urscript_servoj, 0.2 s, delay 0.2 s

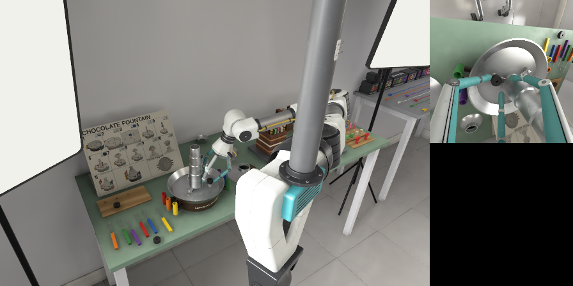R joints 78 77 -96 134 69 -57 16, 482 -255 102, 26 28 -92, 67 64 38, 46, tips 0 -33 200, 24 14 200, -24 14 200. Torso joints 389. Base. Camera -228 484 907, 57 -63 -52, -74 -67 1
servoj([1.3573, 1.3526, -1.6769, 2.3309, 1.2033, -0.9868, 0.2788])
rq_move(188)
set_thumb([0.000, -0.033, 0.200])
set_index([0.024, 0.014, 0.200])
set_middle([-0.024, 0.014, 0.200])
set_torso([0.389])
set_base([0.000, 0.000, 0.0000])

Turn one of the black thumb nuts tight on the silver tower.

servoj([1.3342, 1.3801, -1.6645, 2.3556, 1.1954, -0.9780, 0.3040])
rq_move(194)
set_thumb([0.000, -0.025, 0.199])
set_index([0.024, 0.014, 0.199])
set_base([0.000, 0.000, -0.0001])
